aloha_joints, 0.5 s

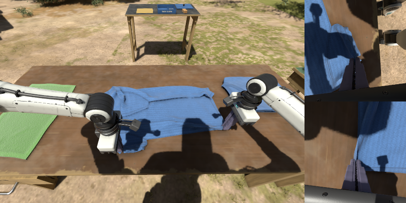R joints 35 49 -35 95 58 -98 -64, 459 -346 836, 0 1 -100, 100 1 0, 2. L joints 87 37 -109 120 77 -74 -3, 350 131 856, 0 0 -100, -100 -2 0, 3. Torso joints 401. Base. Head 0 49. Camera 148 0 1367, 66 0 -75, 0 -100 0
[1.515, 0.650, -1.901, 2.103, 1.338, -1.288, -0.059, 0.02, 0.606, 0.853, -0.619, 1.660, 1.008, -1.718, -1.114, 0.02, 0.401, 0.000, 0.000, 0.000, 0.000, 0.850]

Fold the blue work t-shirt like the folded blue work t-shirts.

[1.508, 0.650, -1.903, 2.101, 1.333, -1.283, -0.060, 0.01, 0.600, 0.854, -0.619, 1.661, 1.008, -1.714, -1.114, 0.00, 0.401, 0.000, 0.000, 0.000, 0.000, 0.850]
